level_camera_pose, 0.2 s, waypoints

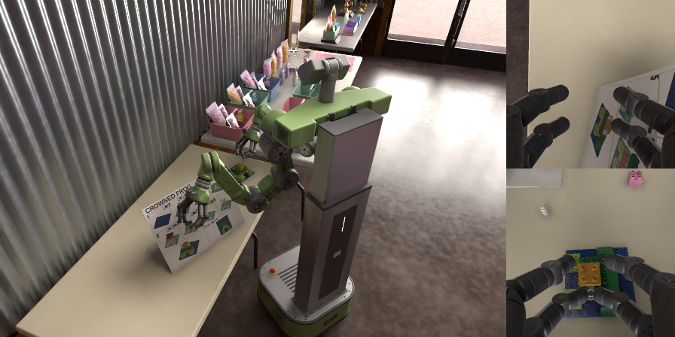R -49 1154 1636, -43 77 -48, -74 0 67, 28, tips 18 -22 147, 18 22 147, -18 10 144, -18 -10 144. L -244 1052 1031, -34 77 -54, -85 -1 52, 43, tips 18 29 146, 18 -30 147, -18 -30 147, -18 30 146. Base. Camera 1279, 0 60 80, 100 -1 0
R488788659457577452426500567028t500500500i500500500m500500500r500500500 L439763508466577446415499552043t500500500i500500500m500500500r500500500 B500500500

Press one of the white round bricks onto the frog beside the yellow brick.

R489789658459577451424500565028m500485493r500515493 Lt500500501
